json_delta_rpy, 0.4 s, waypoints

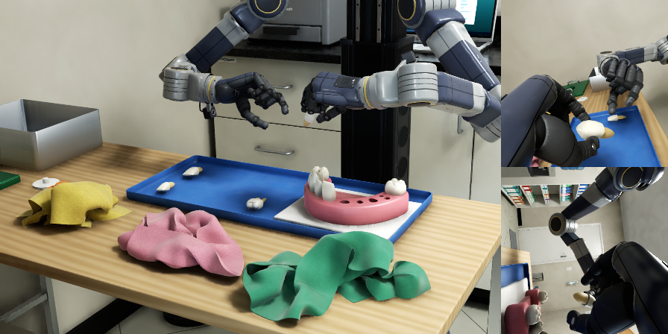R 401 9 154, 28 84 -47, -72 51 47, 22, tips 14 21 124, 15 73 125, 7 43 71, -10 40 63, -22 40 56. L 438 128 187, -22 -65 -73, -32 75 -57, 9, tips 15 -30 124, 15 -64 125, 7 -44 63, -10 -41 57, -22 -41 51. Base. Camera 1629 818 560, -77 -55 -33, -57 82 -4

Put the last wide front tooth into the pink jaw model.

{"right": {"position": {"x": 10.5, "y": -59.0, "z": -15.8}, "rotation": {"roll": -7.4, "pitch": -0.2, "yaw": -10.4}, "thumb": {"thumb_x": 0.1, "thumb_y": -0.5, "thumb_z": 0.0}, "index": {"index_x": 0.0, "index_y": 0.1, "index_z": 0.0}, "middle": {"middle_x": 0.0, "middle_y": 1.0, "middle_z": 3.0}, "ring": {"ring_x": 0.0, "ring_y": 0.1, "ring_z": 2.9}, "little": {"little_x": 0.0, "little_y": 0.0, "little_z": 2.0}}, "left": {"position": {"x": 20.8, "y": 48.4, "z": 10.7}, "rotation": {"roll": 12.6, "pitch": -4.5, "yaw": 10.9}, "grip": 0.00, "thumb": {"thumb_x": 0.9, "thumb_y": -9.1, "thumb_z": -2.4}, "index": {"index_x": 1.2, "index_y": 8.8, "index_z": -2.8}, "middle": {"middle_x": 0.0, "middle_y": -0.8, "middle_z": -0.5}, "ring": {"ring_x": -0.5, "ring_y": -2.4, "ring_z": -1.4}, "little": {"little_x": 0.4, "little_y": 0.2, "little_z": 0.0}}, "base": {"forward": -0.2, "left": 0.1, "turn_left": 0.0}}
